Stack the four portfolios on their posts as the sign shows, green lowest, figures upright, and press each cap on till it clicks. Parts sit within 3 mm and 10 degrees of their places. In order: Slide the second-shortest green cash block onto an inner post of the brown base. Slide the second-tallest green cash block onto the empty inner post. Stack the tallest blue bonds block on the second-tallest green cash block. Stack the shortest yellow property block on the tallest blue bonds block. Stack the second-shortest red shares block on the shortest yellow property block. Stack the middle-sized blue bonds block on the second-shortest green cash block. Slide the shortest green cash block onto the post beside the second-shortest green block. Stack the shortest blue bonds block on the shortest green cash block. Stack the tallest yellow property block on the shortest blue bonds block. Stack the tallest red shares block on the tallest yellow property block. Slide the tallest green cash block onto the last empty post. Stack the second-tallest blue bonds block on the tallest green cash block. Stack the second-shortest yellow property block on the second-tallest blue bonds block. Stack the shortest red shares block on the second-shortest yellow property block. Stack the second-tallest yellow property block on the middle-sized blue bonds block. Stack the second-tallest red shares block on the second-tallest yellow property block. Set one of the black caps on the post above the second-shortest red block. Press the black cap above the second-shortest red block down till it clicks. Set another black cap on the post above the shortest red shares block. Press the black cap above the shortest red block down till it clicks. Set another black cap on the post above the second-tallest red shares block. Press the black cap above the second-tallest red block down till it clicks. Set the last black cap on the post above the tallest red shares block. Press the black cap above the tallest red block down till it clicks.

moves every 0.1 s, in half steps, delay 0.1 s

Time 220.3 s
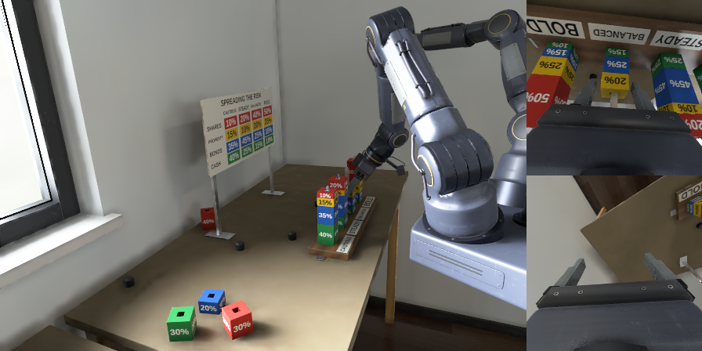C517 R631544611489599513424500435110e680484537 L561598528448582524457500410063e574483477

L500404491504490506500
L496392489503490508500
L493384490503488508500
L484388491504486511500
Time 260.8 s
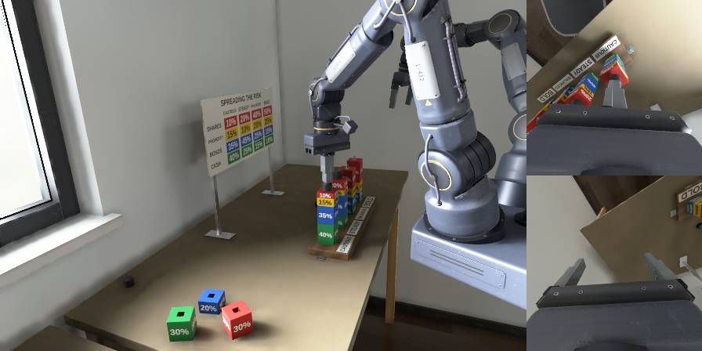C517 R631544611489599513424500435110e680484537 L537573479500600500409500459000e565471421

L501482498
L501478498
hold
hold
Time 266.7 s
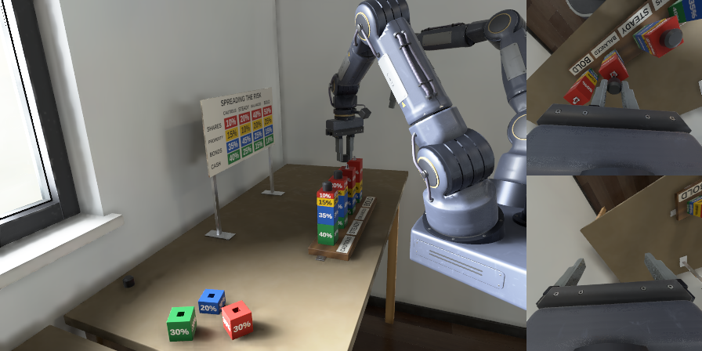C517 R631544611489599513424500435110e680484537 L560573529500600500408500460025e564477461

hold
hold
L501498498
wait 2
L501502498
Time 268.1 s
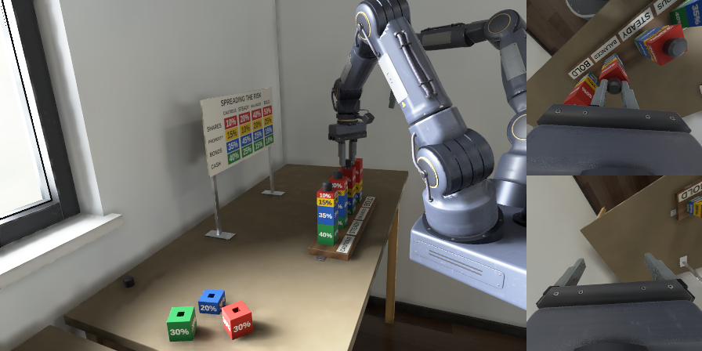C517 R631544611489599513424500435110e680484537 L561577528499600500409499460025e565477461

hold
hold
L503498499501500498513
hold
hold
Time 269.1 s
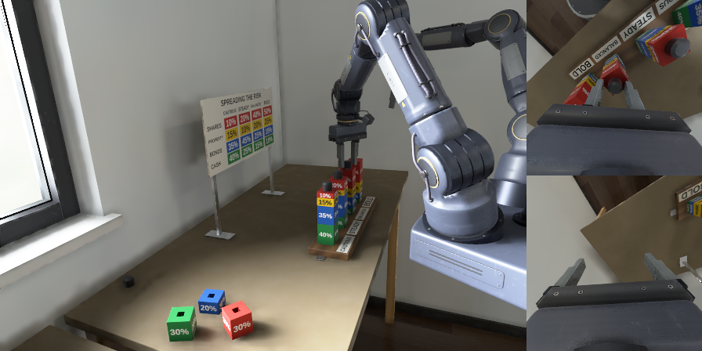C517 R631544611489599513424500435110e680484537 L561577528500600501408500460038e565477461

L501468498
L501472498
L498480499
hold
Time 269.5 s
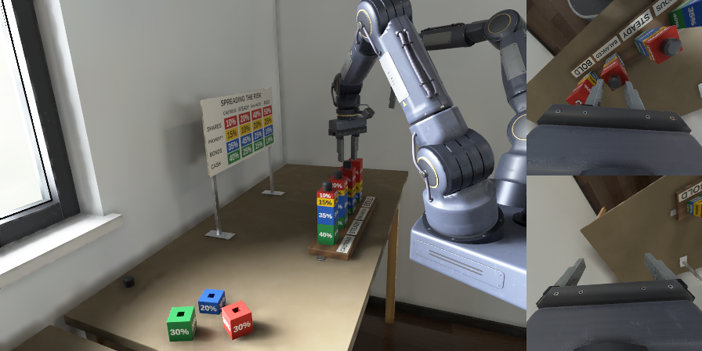C517 R631544611489599513424500435110e680484537 L561572528500600501409500460038e565476459

hold
hold
L501500498500500500462
hold
hold
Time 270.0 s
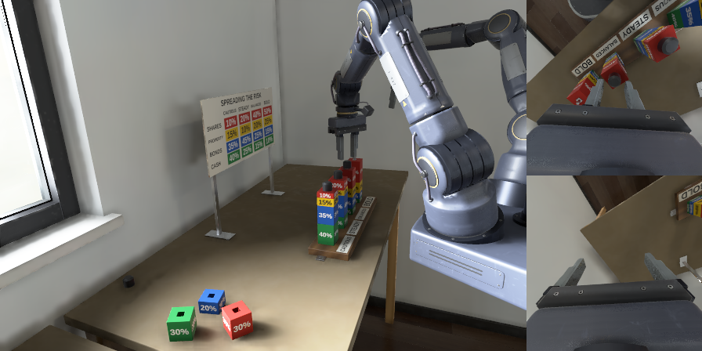C517 R631544611489599513424500435110e680484537 L561571529500600500409500460038e565476459

hold
hold
hold
hold
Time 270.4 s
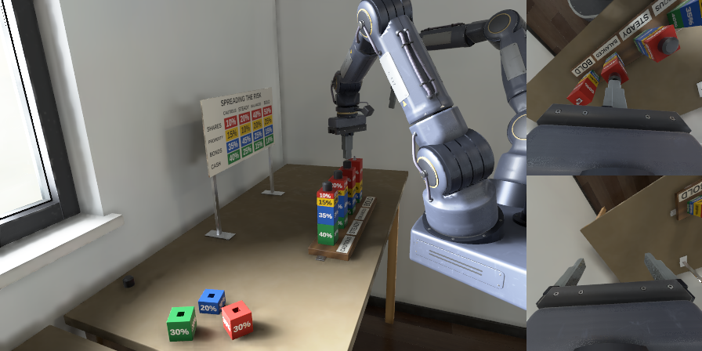C517 R631544611489599513424500435110e680484537 L561571529500600500409500460000e565476459

hold
L502502496
L502508496
L499512497
L499514497
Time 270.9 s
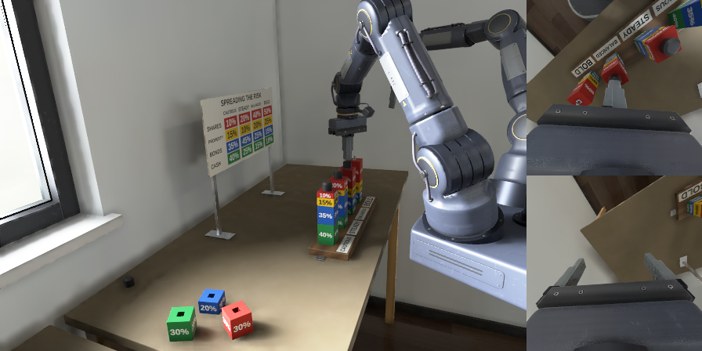C517 R631544611489599513424500435110e680484537 L561572528500600500408500460000e565476459

L499514497
L501518498
L501522498
L501526498
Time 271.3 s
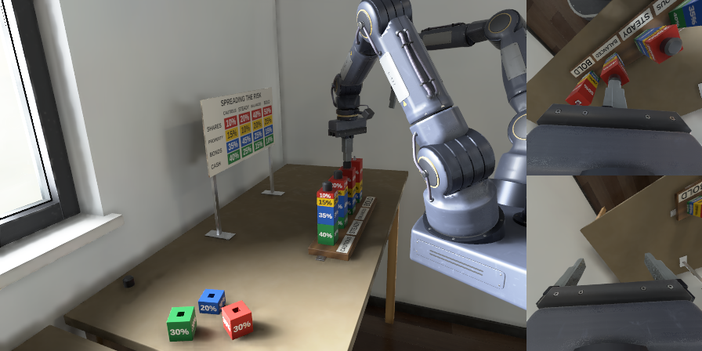C517 R631544611489599513424500435110e680483537 L561573528500600501409500460000e565477460

L501526498
hold
hold
L501502498
L501482498
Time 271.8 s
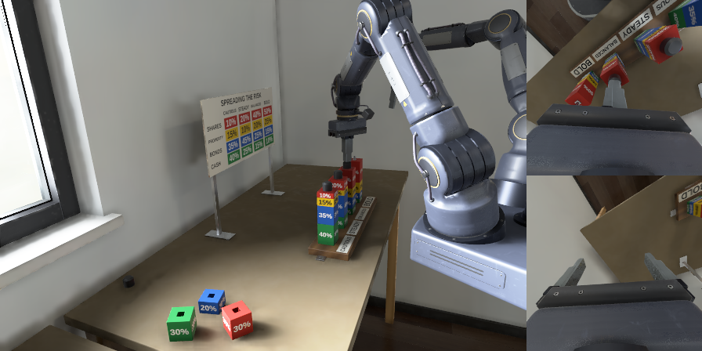C517 R631544611489599513424500435110e680484537 L561573528500600500409500460000e565477460

L501478498
hold
hold
hold
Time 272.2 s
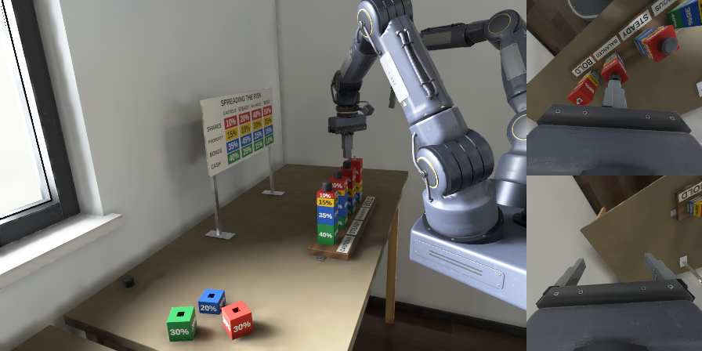C517 R631544611489599513424500435110e680484537 L561571528500600500408500460000e565476458

hold
Le482506501
Le464512497
Le458516497
Le460518497
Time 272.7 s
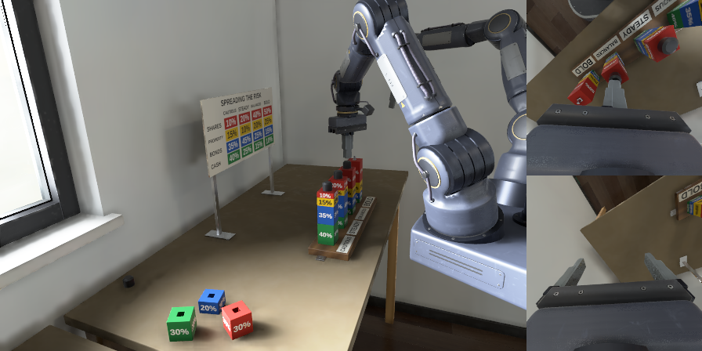C517 R631544611489599513424500435110e680483537 L561571529500600500408500460000e561477458

Le458520497
Le460522497
Le457526498
Le456528500
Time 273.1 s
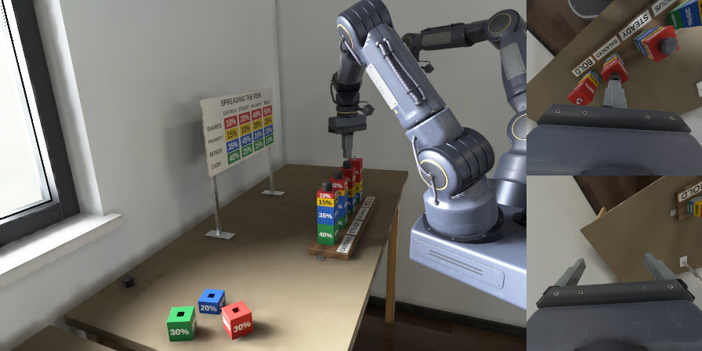C517 R631544611489599513424500435110e680484537 L561571528500600500409500460000e551482456

Le456530500
Le458532501
Le457536503
Le459536504
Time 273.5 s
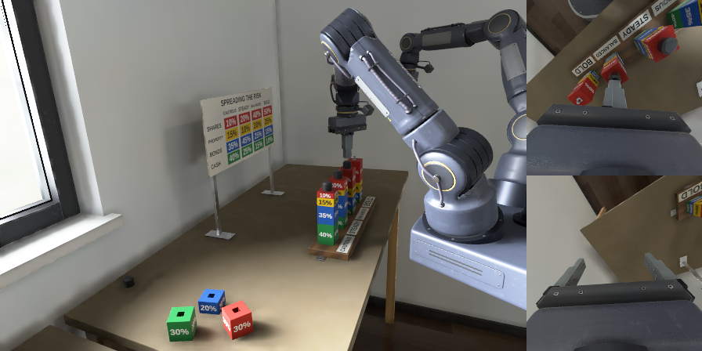C517 R631544611489599513424500435110e680484537 L561571528500600500408500460000e544487456

hold
Le489512504
hold
hold
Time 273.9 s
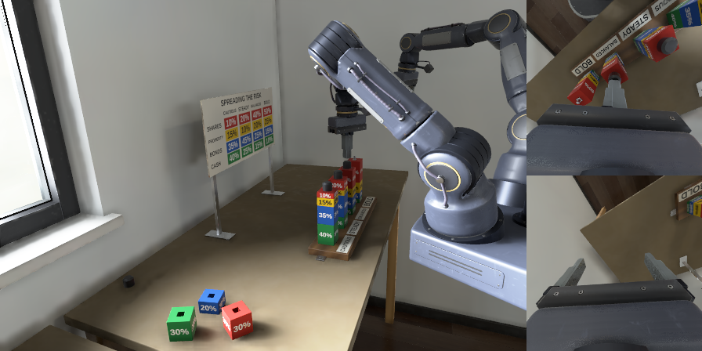C517 R631544611489599513424500435110e680484537 L561571528500600500409500460000e538492456

L501498498
L498498495500498500540
L485494476504492502540
L467494457505486502540
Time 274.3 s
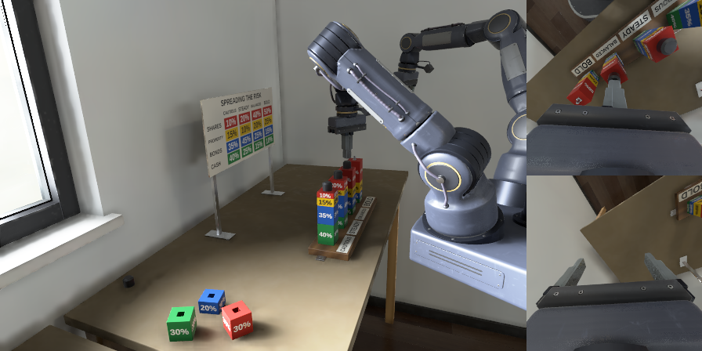C517 R631544611489599513424500435110e680484537 L561571528500600501409500458000e538492456

L439500449509480504540
L413510448510474507533
L403516448510472507500e500486432
L404518451510472507500e498490440
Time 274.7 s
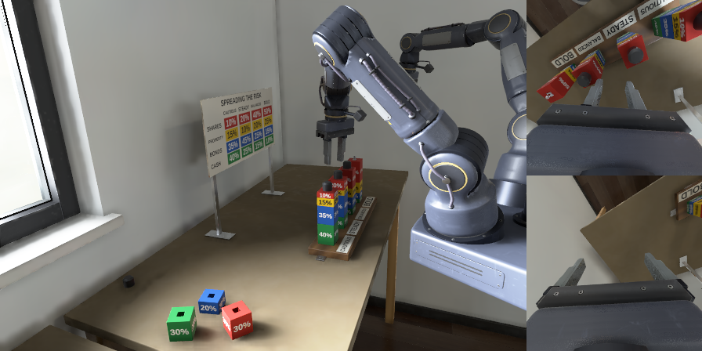C517 R631544611489599513424500435110e680484537 L546572517495600507417500444046e539487442

L403518453511472509500e504490447
L401518452511472509500
L401518452509472510500
L399516451509472510500
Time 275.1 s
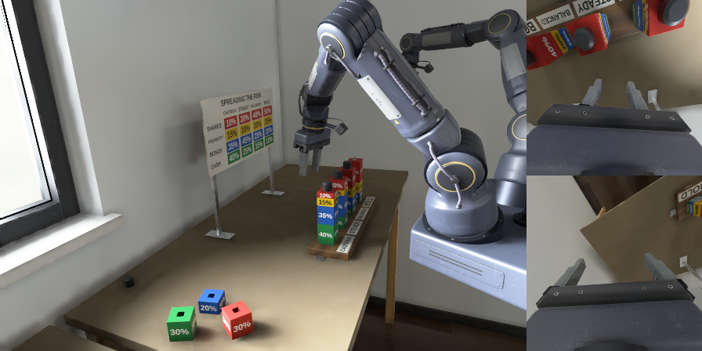C517 R631544611489599513424500435110e680484537 L525576507488598513430500428046e540484430

L399518451509472510500
L402518450508472512500
L403518453508472512500e492508483
L401516452508470512500e487512485
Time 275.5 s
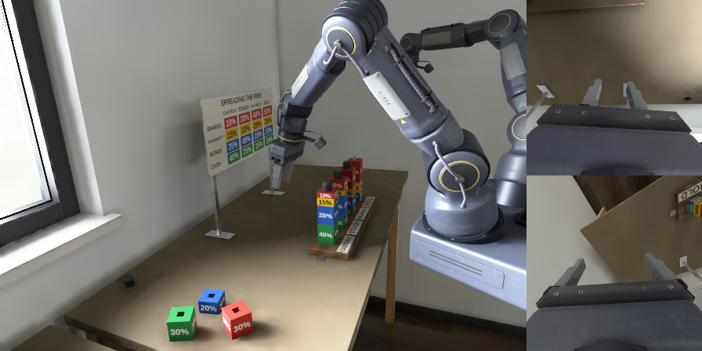C517 R631544611489599513424500435110e680484537 L504580496477596515447500415046e541484424

L402516450506472511500e484512491
L402516450505472513500e483514495
L401518447505472513500
L403518448505472513500
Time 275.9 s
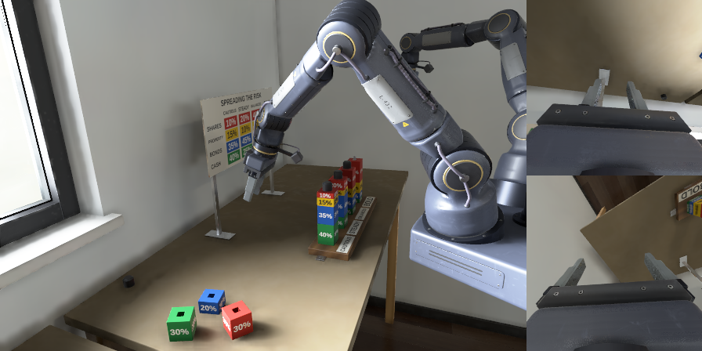C517 R631544611489599513424500435110e680483537 L483584486466593513466500406046e538486422

L402516450504472515500
L403516448502470514500
L403516448502470514500
L401516447502472514500e465536509
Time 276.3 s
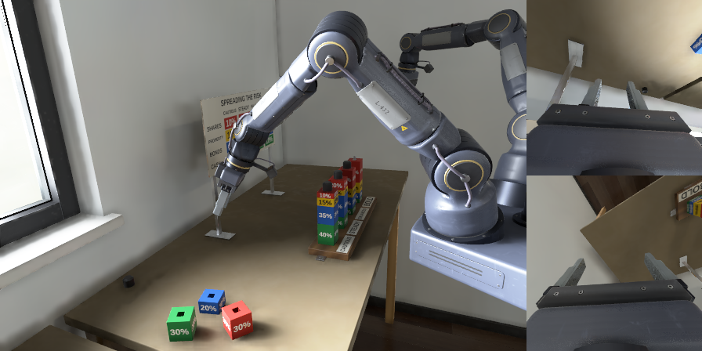C517 R631544611489599513424500435110e680484537 L462588474455589506486500401046e533491423

L401516447500472515500e463540510
L402516445500470515500
L405516449500472515500
L403518448498472514500
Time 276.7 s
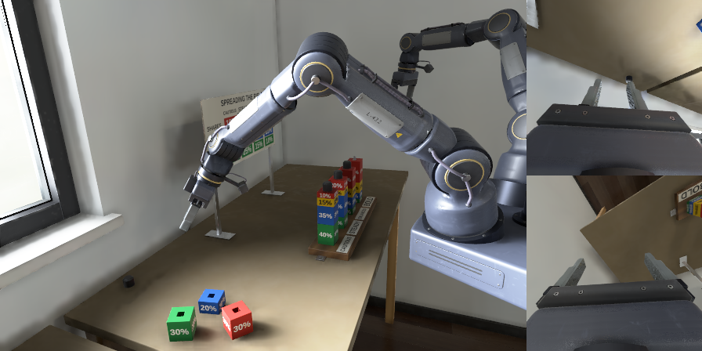C517 R631544611489599513424500435110e680483537 L440592463446584496508500400046e526499425

L406524450498472514500
L411532454498474514500
L425542462497478512500
L444546473499484508500
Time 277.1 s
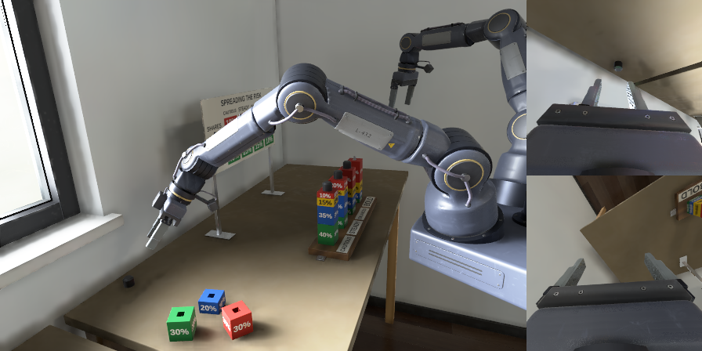C517 R631544611489599513424500435110e680483537 L421598452440578483527500404046e518511430

L471530487500492504500
L491510496499496502500e492524503
L500500500
hold
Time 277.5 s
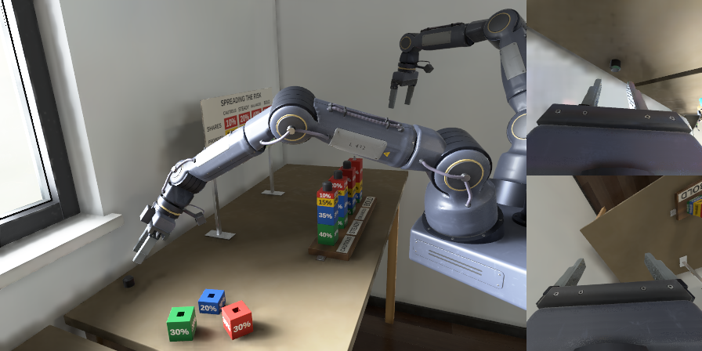C517 R631544611489599513424500435110e680483537 L415604449440577479533500406046e513522432

hold
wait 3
L504496502
hold
hold
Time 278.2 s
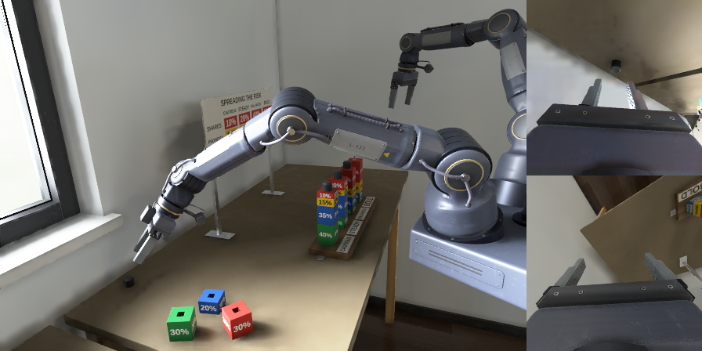C517 R631544611489599513424500435110e680483537 L415604450439577479533500406046e513522432

hold
L493516495
L486536492
L480550491
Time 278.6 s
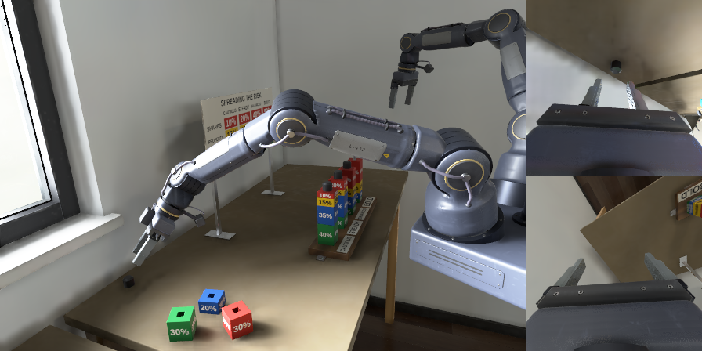C517 R631544611489599513424500435110e680483537 L414607449440577479533500406046e513524433

L477552492499500502491
L480546491
L484536491
L492518494
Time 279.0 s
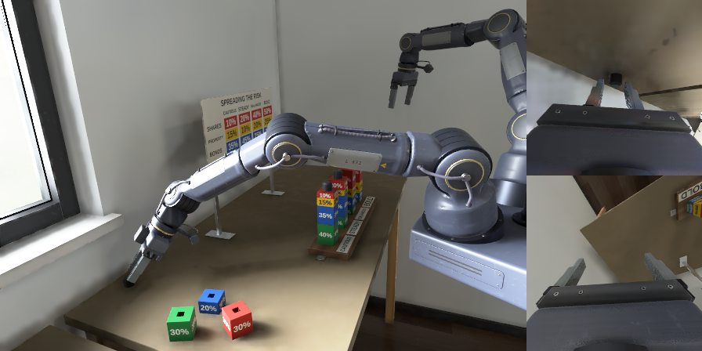C517 R630544611489599513424500435110e680483537 L408618447439576479533500406037e510538435

hold
L502496501
L504496502500502500477
hold
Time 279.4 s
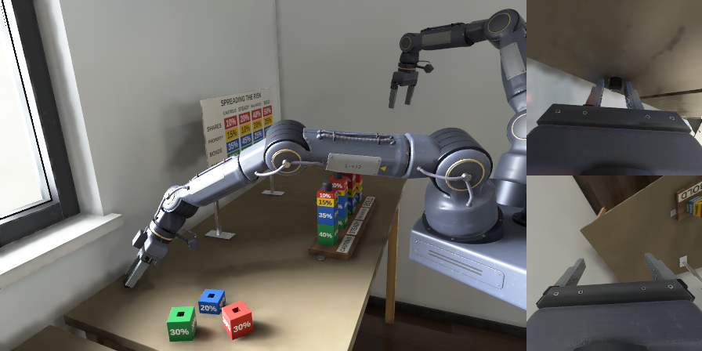C517 R631544611489599513424500435110e680483537 L408619447439576479533500405031e510539435

hold
L503498499
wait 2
L520476509
L540458522
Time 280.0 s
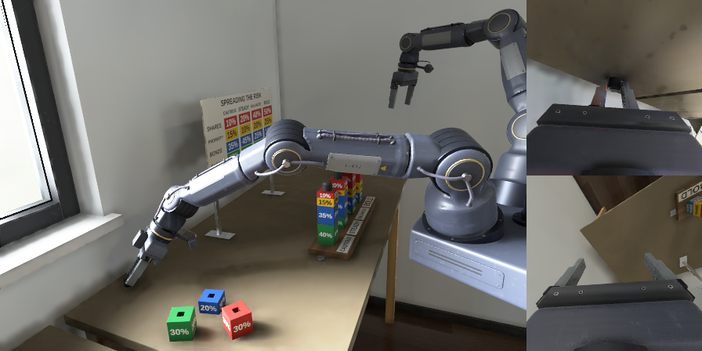C517 R630544611489599513424500435110e680483537 L409619447439577479532500405025e510538435

L564450539e521418507
L583456550
L592462554
L592466554500502500500
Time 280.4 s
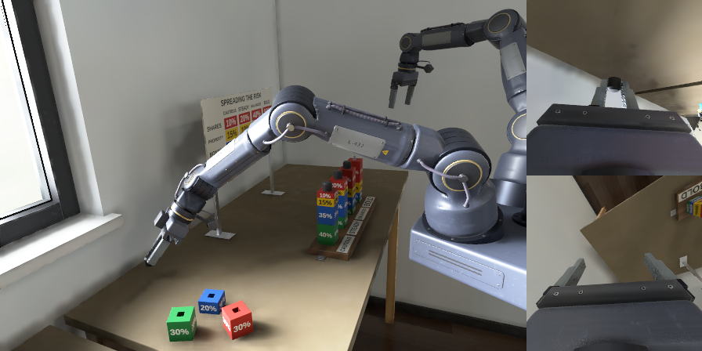C517 R631544611489599513424500435110e680483537 L425608458439576479532500405025e516517438

L592468554
L594470555e535446520
L593472557501500498500
L593472557
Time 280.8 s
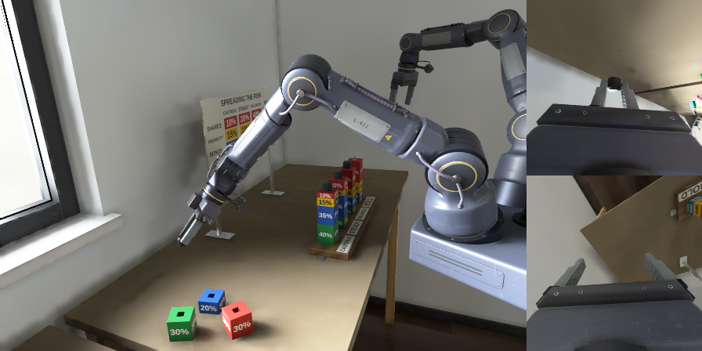C517 R631544611489599513424500435110e680484537 L442603468438576480531500405025e522507442

L593470557500502500500
L591472556
L591472556
L593472557e527474518
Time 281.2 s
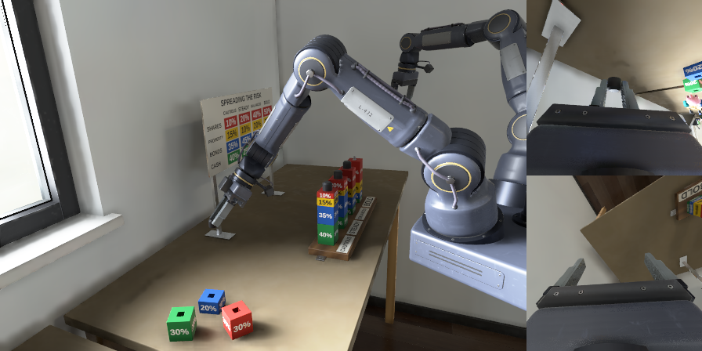C517 R631544611489599513424500435110e680484537 L461597481438576481530500404025e529498446

L593470557500502500500e525478518
L593470557
L594472555
L594472555
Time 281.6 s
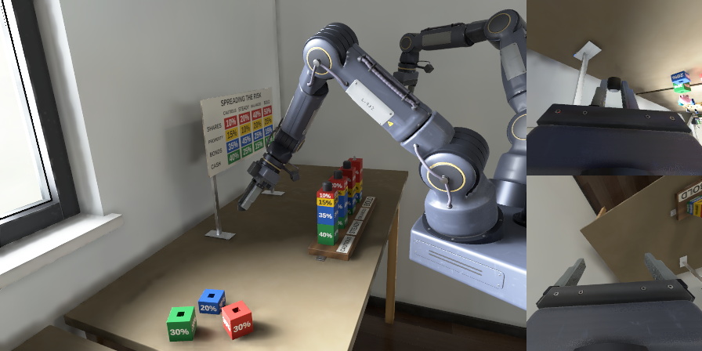C517 R631544611489599513424500435110e680483537 L481591494438576482529500404025e535492450

L591472556
L591472556500502500500
L591472556
L594472555e522498534
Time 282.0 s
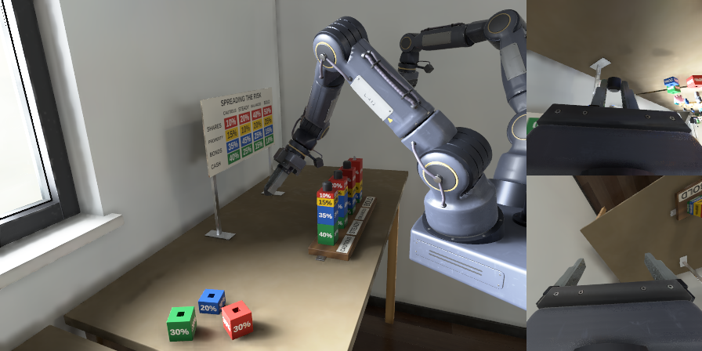C517 R631544611489599513424500435110e680483537 L500585506438576482528500404025e542489457

L594472555501502498500
L590472553
L591470556
L591472556
